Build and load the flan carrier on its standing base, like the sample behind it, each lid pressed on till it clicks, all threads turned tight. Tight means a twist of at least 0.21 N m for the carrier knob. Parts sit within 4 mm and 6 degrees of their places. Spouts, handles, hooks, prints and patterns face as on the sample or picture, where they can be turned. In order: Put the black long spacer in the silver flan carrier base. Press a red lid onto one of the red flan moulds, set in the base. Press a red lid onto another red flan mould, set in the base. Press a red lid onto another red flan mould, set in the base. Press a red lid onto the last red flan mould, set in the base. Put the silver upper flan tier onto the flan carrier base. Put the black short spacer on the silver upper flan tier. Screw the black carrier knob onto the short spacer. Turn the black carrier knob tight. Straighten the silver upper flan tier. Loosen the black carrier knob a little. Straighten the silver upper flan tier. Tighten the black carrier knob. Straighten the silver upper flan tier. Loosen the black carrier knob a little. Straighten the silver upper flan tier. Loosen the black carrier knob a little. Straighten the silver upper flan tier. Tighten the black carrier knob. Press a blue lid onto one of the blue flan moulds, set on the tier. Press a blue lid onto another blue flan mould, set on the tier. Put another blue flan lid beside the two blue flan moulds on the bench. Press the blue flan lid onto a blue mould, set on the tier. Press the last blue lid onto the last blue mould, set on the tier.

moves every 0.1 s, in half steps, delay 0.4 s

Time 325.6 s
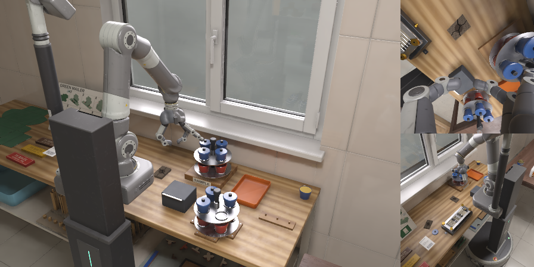C528 R468718628504600492593499536023t500476658i530622659m500522660r470624657e430582570

R428500526501464502500
R427502522502462503500
R425502518502462503500
R425502518501464502500
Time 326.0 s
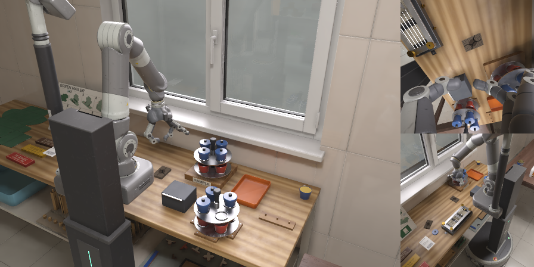C528 R452718636505600494579500561023t500476658i530622659m500522660r470624657e428582571

R425502518501464502500
R424500521500462503500
R426500523500462503500
R427502524501464502500
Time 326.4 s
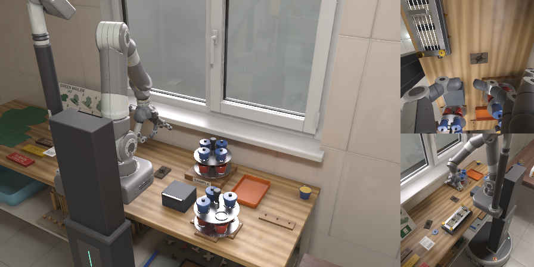C528 R436719641506600497558499581023t500476658i530622659m500522660r470624657e425582572

R427502524502464503500
R428500526501462504500e505506528
R428500526500462503500e507508534
R429502528501464502500e504510537
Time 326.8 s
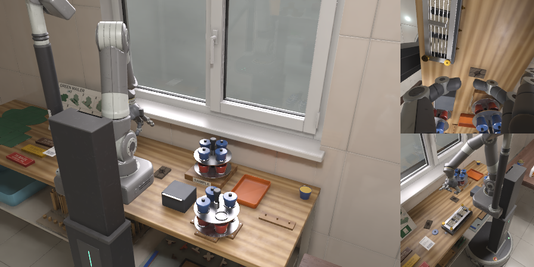C528 R420719646506600498533500594023t500476658i530622659m500522660r470624657e424582575

R426502527501464502500
R426500527500462503500
R429500530500462503500
R430502529501464502500
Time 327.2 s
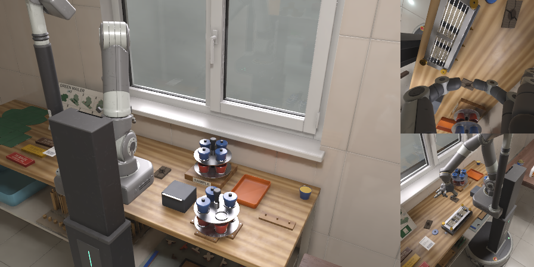C528 R403719652505600500504500600023t500476658i530622659m500522660r470624657e424584581

R427502529501464502500
R427502529500462503500
R429504530500462503500
R431510531501464502500
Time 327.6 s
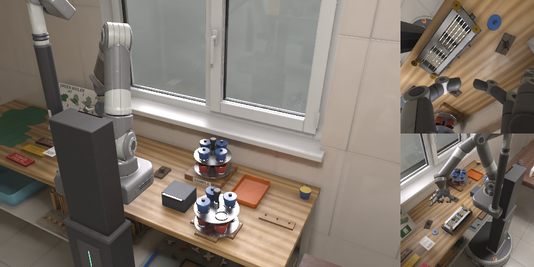C528 R387719658504600501476500597023t500476658i530622659m500522660r470624657e424587591

R432518528501464502500
R433526527500462503500
R436532527500462503500
R441542524501462502500
